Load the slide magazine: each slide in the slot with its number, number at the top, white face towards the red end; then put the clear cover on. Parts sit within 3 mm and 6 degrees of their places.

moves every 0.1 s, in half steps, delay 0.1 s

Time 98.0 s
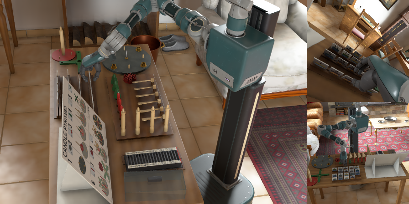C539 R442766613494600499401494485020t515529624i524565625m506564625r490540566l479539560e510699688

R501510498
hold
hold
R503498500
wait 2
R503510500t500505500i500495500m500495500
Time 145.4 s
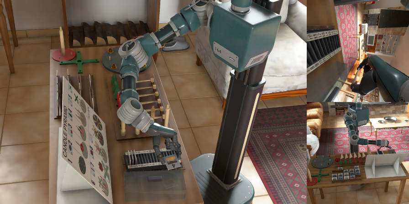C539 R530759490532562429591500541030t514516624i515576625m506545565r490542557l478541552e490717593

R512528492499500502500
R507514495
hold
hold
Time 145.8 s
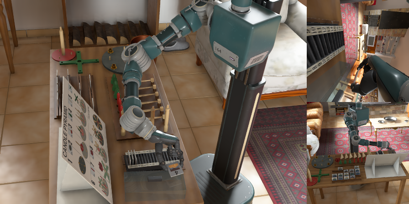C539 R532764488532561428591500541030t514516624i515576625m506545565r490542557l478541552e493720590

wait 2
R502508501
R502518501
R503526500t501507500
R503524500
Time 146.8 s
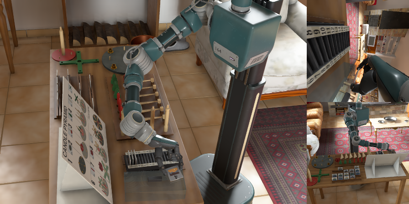C539 R532770488532561428591500541030t515515625i515576625m506545565r490542557l478541552e495723589

R500500500
hold
R503500500
hold
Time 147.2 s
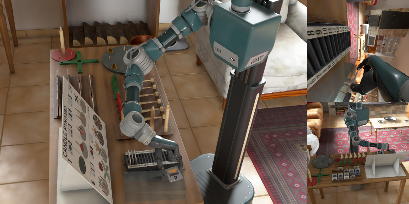C539 R532770488532561428591500541030t515515625i515576625m506545565r490542557l478541552e495723589

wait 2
Rt501506499i501494499
Rt500502500i500498500
Rt500499500i500501500
Rt500499500i500501500
Rt500498500i500502500
Rt500498500i500502500
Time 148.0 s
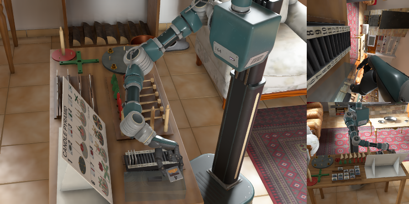C539 R532770488532561428591500541033t515514625i515578625m506545565r490542557l478541552e495723589

Rt500495500i500506500m500500501r500500501l500500501
Ri500506500m500499505r500500503
Rm500499507r500500504l501497503
Rm500500506r500500504l501498504
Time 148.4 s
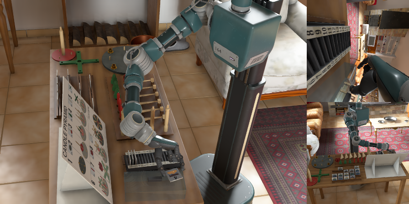C539 R532770488532561428591500541040t515509625i515583625m506544568r490542559l478541553e495723589

Rm500500504r500500503
Rl500500502
Rt500501500m500500502r500500502l500500502
hold
R502498501l501500502
R500494503r500499501
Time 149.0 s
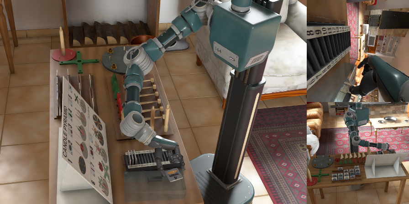C539 R532770488532561428591500541040t515509625i515584625m506544574r490542564l478539558e495723589

R499486507l500500501
R498474512
R496462515r500499501e480480512
R496458515
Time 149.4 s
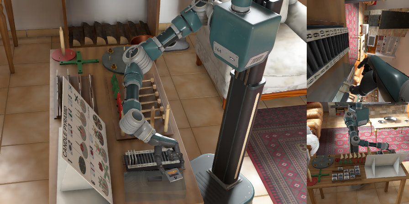C539 R531767489532561428591500541040t515509625i515584625m506544574r490541565l478539559e494722591

R495464512
R501478506
hold
hold
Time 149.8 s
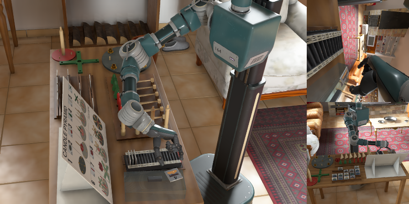C539 R530760492532561428591501541040t515509625i515584625m506544574r490540566l478539559e491718594

R503500500
hold
Rt500498500i500504500
Rt500491501i500510501
Rt500484500i500517500
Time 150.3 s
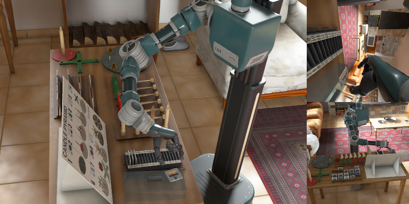C539 R530760492532561428591500541041t515509625i515585625m506544574r490540566l478539559e491718594

Rt500483498i500516498
Rt501488498
hold
hold
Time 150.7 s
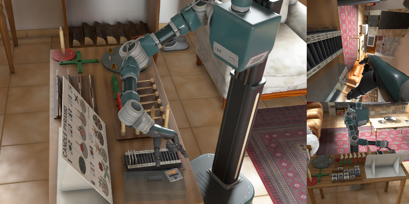C539 R530760492532561428591500541069t515490624i515604624m506544574r490540566l478539559e491718594

hold
R503490500503510500500t499507501i500498501
R506480499506522502500t499512501i500492501
R508478496512538505500t499514500i500488501
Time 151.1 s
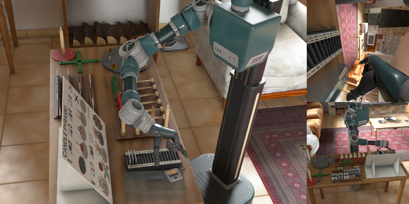C539 R530759491529562427593500537067t515492624i515604624m506544574r490540566l478539559e490718595

R509482495515550504500t500512495i500489500e476468526
R509486495516558503500t500511489
R509486495516560503500t500505494i500492490e471438504
R511488493514556499500t500503495i500495493e475430490
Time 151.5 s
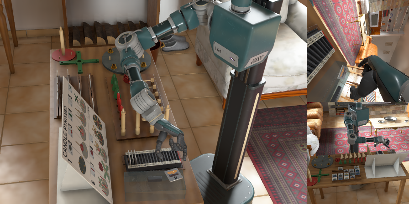C539 R530756491501571430600500501042t515509617i515589625m506544574r490540566l478539559e486712599

R509490492513550497500t500501496i500497492e481426479
R509494495512546495500t500503498i500500501e491448477
R512494495512548495500t500501498i500500498e502490481
R511496493514556493500i500498497
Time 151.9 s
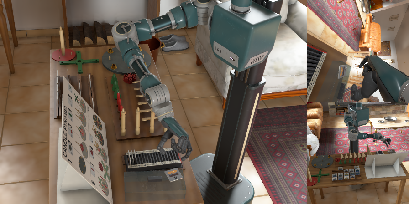C539 R531755490479578441594500467038t515512613i515584618m506544574r490540566l478539559e482698596

R509496492516566490500i500500496
R507496488516572487500t500499500i500499498
R506496487514574486500
R506498487513574485500
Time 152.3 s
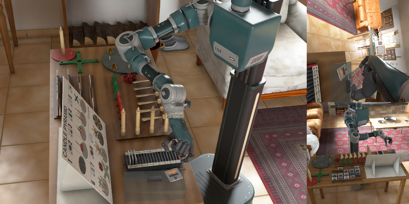C539 R532755489463586464569500428037t515511613i515583614m506544574r490540566l478539559e486708592

R506500489511574483500
R505502491507574482500
R502504491505574481500e543530458
R502504491504574480500e542526459
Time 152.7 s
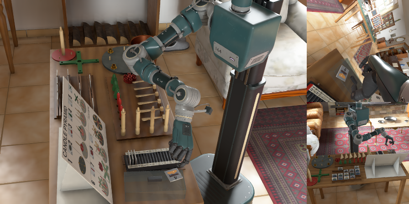C539 R532755487463593490524499403037t515511613i515582614m506544574r490540566l478539559e494717584

R502504491501574480500
R504506493498572480500
R502508494495572481500
R501510496493572484500e541522472
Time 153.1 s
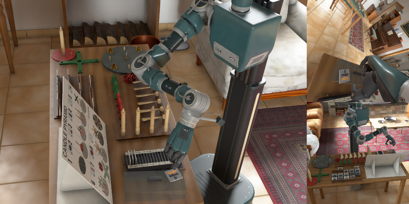C539 R533756486478597506472500404037t515511613i515582614m506544574r490540566l478539559e503723576

R501510496490574484500e525500469
R501512496487574484500e510480469
R500514497485570487500e504472470
R501516498485560490500e502474476
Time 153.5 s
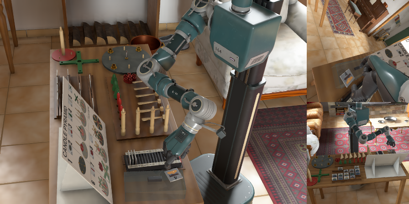C539 R533759485495600506427500432037t515511613i515582614m506544574r490540566l478539559e509724570

R501518498488546493500e502480481
R501518498493530496500e503488487
R502516501496518499500e502492491
R502508501498508499500e497490495
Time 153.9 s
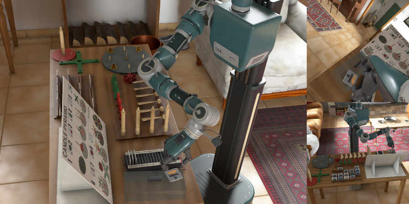C539 R533763484500600500410500456037t515511613i515582614m506544574r490540566l478539559e510720566

Re494488495
hold
R502500501
hold
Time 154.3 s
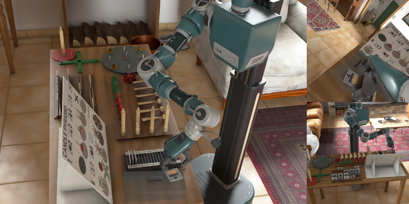C539 R533763485501600499409500458037t515511613i515582614m506544574r490540566l478539559e509719565

hold
R502514501
R502528501
R502534501
R503532503
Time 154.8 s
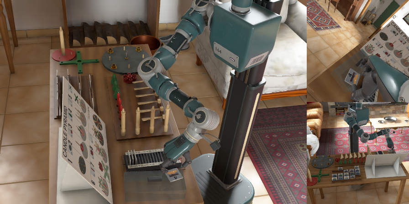C539 R533767485501600500409501458037t515511613i515582614m506544574r490540566l478539559e510720566

R504528501
R502524501
R502516501
R502510501
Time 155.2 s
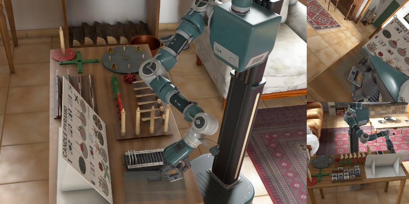C539 R533773485501600500409501458037t515511613i515582614m506544574r490540566l478539559e511722567

R502506501
hold
hold
Rt501505494i502495494
R502506501
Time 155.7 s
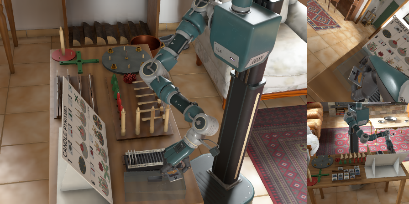C539 R534773485500600499409500458037t515511613i515583614m506544574r490540566l478539559e511723567

Rt501504495i501495495
Rt500504498i500496499
Rt500505499i500495500
Rt501505500i501495500
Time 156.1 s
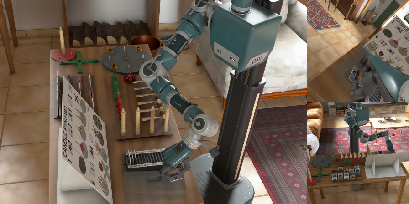C539 R534774485501600499409500458028t516517607i516576607m506544574r490540566l478539559e511723567

Rt501504500i501495500
Ri501495500
Ri500495500
Rt500501500i500495500
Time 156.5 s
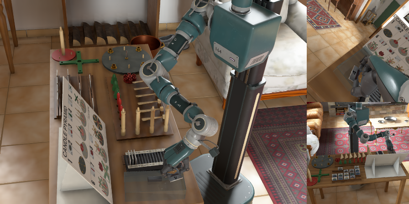C539 R534774485501600499409501458019t517522606i517569607m506544574r490540566l478539559e511723567

Rt500503500i500495500
Rt500504500i500495500
Rt501504500i501495500
Rt501504500i501495500
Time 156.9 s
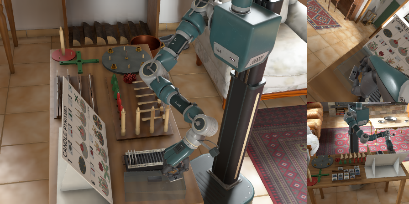C539 R534774485501600499409501458013t517525606i518563608m506544574r490540566l478539559e511723567

Rt501504500i501495500
Rt500504500i500495500
Rt500504500i500495500
Rt500504500i501495500
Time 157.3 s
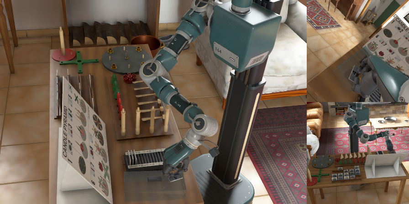C539 R534774485501600499409501458005t518530607i519557608m506544574r490540566l478539559e511723567

Rt500504500i501495500
Rt500504500
Rt500504500
Rt500504500
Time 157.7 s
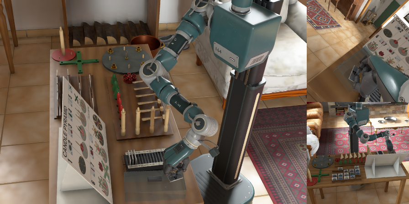C539 R534774485501600499409501458000t518535607i520551608m506544574r490540566l478539559e511723567

Rt500504500
Rt500505500
Rt500501499i500499499
R502502501t500502498i500497498m500500499r500500499l501501499
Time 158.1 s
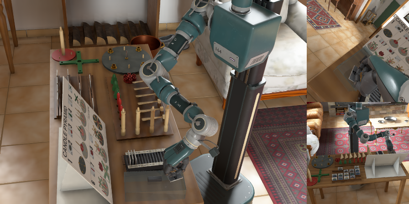C539 R534774485501600499409501458000t518540607i519552608m506544574r490540566l478539559e511723567

Rt500502498m500500497r500500497l501501498
R502502501l501500497
Rm500500497r500500497l500500497
R502502501m500500497r500501497
Rl500501499
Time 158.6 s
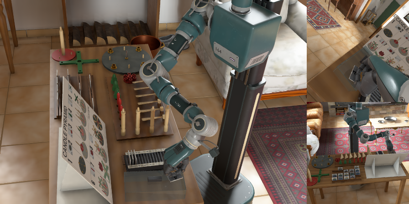C539 R534775485501600499409501458000t517539606i519551608m506544571r490540563l479539556e512723567

Rm500500498
R500500500
hold
R503500500
Ri500499499
Rt500502499l500500499
R502498501
R502490501e495490496
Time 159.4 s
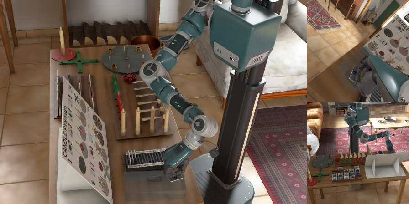C539 R534775485501600499409500458000t517539606i519551607m507544568r490541561l479540555e512724567

R502482501
R500480500
R502480501
R503478500
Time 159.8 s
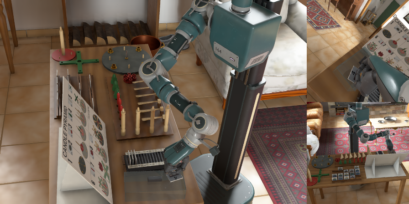C539 R534772485501600499409500458000t517540606i519551607m507544568r490541561l478540555e511722566

R503476500t501501499
R502474501
R502476501
R502484501
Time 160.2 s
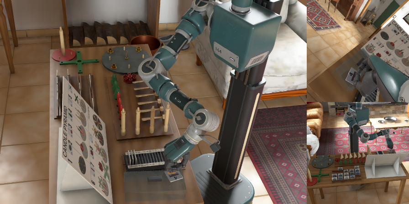C539 R534767485501600499409500458000t518539606i519551607m507544568r490541561l478540555e510720566

R502490501
hold
Rt500502499
hold
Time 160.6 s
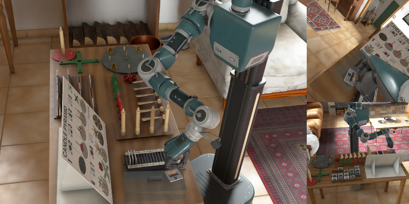C539 R534765485501600499409500458000t518539606i519551607m507544568r490541561l478540555e510720566

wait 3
Rt500497502i500504502m500500501r500500501l501500501
Rt497485506i497518505m500499503r500500502l501499502
Rt497475506i496525506m500499504r500499505l501498503
Rt496477504i496526504m500500505r500498503l500498503
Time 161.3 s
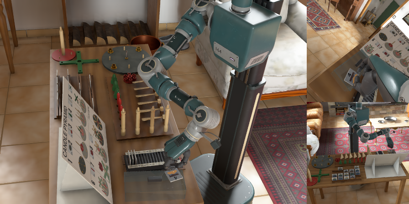C539 R534765485501600499409500458007t516530610i518562611m507543570r490541562l479540556e510720566

Rt498486501r500500502l500500502
Rt500494500i499507500r500500501
R503500500i500501500l500501501
Rr500500501
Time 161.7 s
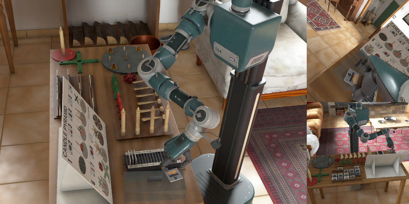C539 R534765485501600499409500458037t514511612i515583614m507544574r490540566l479539559e510720566

R503502500t501500500
R502504501
R502506501
R502506501
R502508501
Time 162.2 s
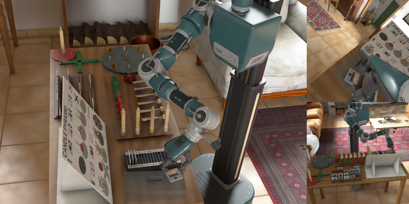C539 R534766485501600499409500458037t515511612i515582614m507544574r490540566l479539559e510720566

R503508500500500503500
R503510500
R503510500
R502510501
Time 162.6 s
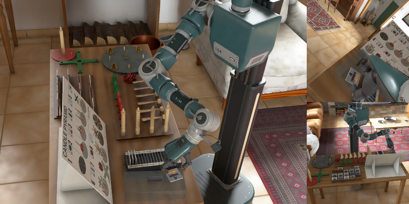C539 R534768484500600500409500458037t515511612i515582614m507544574r490540566l479539559e511721566

R502508501499500502500
R502508501
R502506501
hold
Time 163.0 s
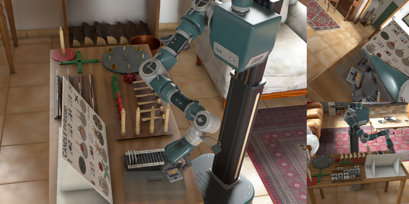C539 R534770484499600499409499458037t515511612i515582614m507544574r490540566l479539559e511722566

R502502501
hold
hold
hold
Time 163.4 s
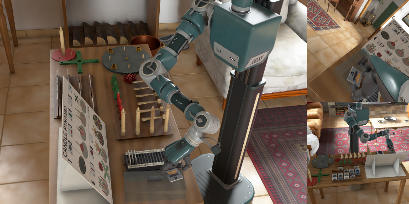C539 R534771485499600499409499458037t515511612i515582614m507544574r490540566l479539559e511722566

R502506501
R502512501e501498498
R502516501
R500512500
R502510501
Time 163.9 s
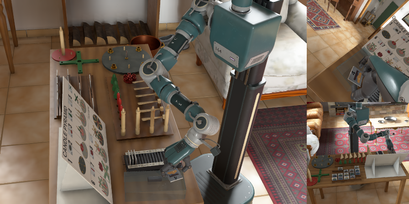C539 R534773485499600499409499458037t515511612i515582614m507544574r490540566l479539559e511722566

R502506501
R502506501
hold
hold
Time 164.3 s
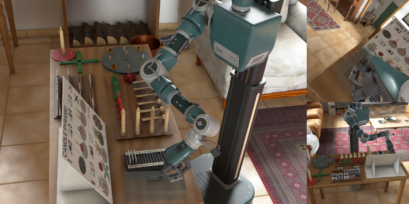C539 R534774484499600499409499458036t515511612i515582614m507544574r490540566l479539559e512722566

R500506500t500502499
Rt501504500i501497500m500500498r500500499l500500499
R499506502t501505500i501495499m500500497r500500497l501500497
R499506502m500500497
Rm500500497r500500497l501500497
Rt500503500m500500497r500500497l500500498
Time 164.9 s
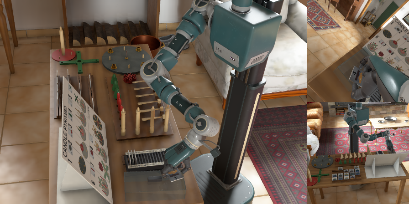C539 R534774484499600499409499458031t515514611i516577613m507544572r490540564l479539557e512722566

Ri500500499m500500497r500500497l500500498
Rm500500497r500500497l500501498
Rt501502499i500500499m500500497l500501498
Rm500500497r500501498
Rm500501498l500501499
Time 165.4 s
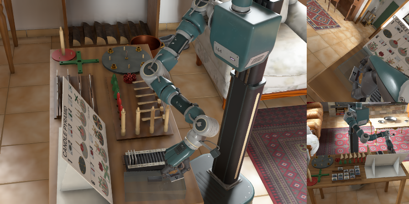C539 R534774484500600499409499458028t515517610i516577612m507544566r490540559l479540553e512723566

hold
Ri500499499r499501499
hold
Rr500501499
R502502501t500501499
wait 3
R502494501i500499499
R502488501
